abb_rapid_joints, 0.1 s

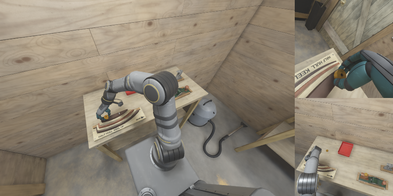R joints 12 22 35 108 32 53 -102, 390 225 1002, 1 0 -100, -22 97 0, 21, tips 13 22 105, 18 55 106, 4 55 105. Torso joints 587. Base. Camera 8 125 1554, 57 -28 -77, -44 -90 0
MoveAbsJ [11.7,21.6,34.8,108.0,31.6,52.6,-101.7], vmax, fine, tool0;
g_MoveTo 20.6;
Set_thumb [12.5,21.8,104.5];
Set_index [18.2,54.9,105.7];
Set_middle [3.7,54.9,105.4];
Set_torso [587.0];
Set_base [0.0,0.0,0.0];

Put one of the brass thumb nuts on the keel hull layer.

MoveAbsJ [11.6,22.0,34.8,108.1,31.5,52.1,-101.8], vmax, fine, tool0;
g_MoveTo 5.8;
Set_thumb [13.4,34.4,101.3];
Set_index [17.6,47.0,103.6];
Set_middle [3.7,49.6,103.3];
